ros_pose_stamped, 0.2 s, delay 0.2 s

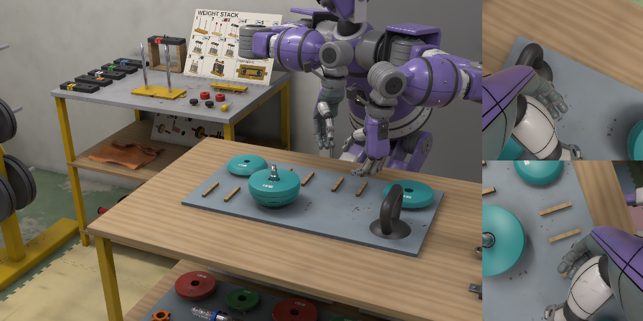R 433 196 166, 45 54 -71, -32 -65 -69, 46, tips 15 16 125, 21 77 125, 4 77 125, -12 77 121. L 480 316 166, -3 -70 -71, -20 -70 69, 46, tips 15 -16 124, 21 -77 126, 4 -77 126, -12 -78 121. Base. Camera 1576 1154 831, -60 -68 -43, -74 68 -4
right_pose: {position: {x: 0.4330, y: 0.1955, z: 0.1658}, orientation: {x: -0.894, y: 0.240, z: -0.160, w: 0.343}}
right_gripper: {position: 0.0459}
right_thumb: {thumb_x: 0.0153, thumb_y: 0.0164, thumb_z: 0.1245}
right_index: {index_x: 0.0212, index_y: 0.0772, index_z: 0.1252}
right_middle: {middle_x: 0.0040, middle_y: 0.0773, middle_z: 0.1251}
right_ring: {ring_x: -0.0124, ring_y: 0.0775, ring_z: 0.1212}
left_pose: {position: {x: 0.4801, y: 0.3156, z: 0.1655}, orientation: {x: 0.920, y: -0.100, z: 0.025, w: 0.377}}
left_gripper: {position: 0.0460}
left_thumb: {thumb_x: 0.0150, thumb_y: -0.0163, thumb_z: 0.1243}
left_index: {index_x: 0.0211, index_y: -0.0774, index_z: 0.1257}
left_middle: {middle_x: 0.0044, middle_y: -0.0772, middle_z: 0.1257}
left_ring: {ring_x: -0.0122, ring_y: -0.0776, ring_z: 0.1213}
base: {forward: 0.0000, left: 0.0000, turn_left: 0.000}

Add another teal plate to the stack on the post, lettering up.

right_pose: {position: {x: 0.4331, y: 0.1953, z: 0.1657}, orientation: {x: -0.894, y: 0.240, z: -0.160, w: 0.343}}
right_thumb: {thumb_x: 0.0154, thumb_y: 0.0163, thumb_z: 0.1245}
right_index: {index_x: 0.0211, index_y: 0.0773, index_z: 0.1252}
right_middle: {middle_x: 0.0041, middle_y: 0.0768, middle_z: 0.1251}
right_ring: {ring_x: -0.0124, ring_y: 0.0777, ring_z: 0.1210}
left_pose: {position: {x: 0.4805, y: 0.3154, z: 0.1654}, orientation: {x: 0.920, y: -0.099, z: 0.025, w: 0.377}}
left_gripper: {position: 0.0462}
left_thumb: {thumb_x: 0.0151, thumb_y: -0.0163, thumb_z: 0.1243}
left_index: {index_x: 0.0211, index_y: -0.0775, index_z: 0.1256}
left_middle: {middle_x: 0.0044, middle_y: -0.0774, middle_z: 0.1257}
left_ring: {ring_x: -0.0123, ring_y: -0.0774, ring_z: 0.1212}
base: {forward: -0.0017, left: -0.0025, turn_left: 0.068}
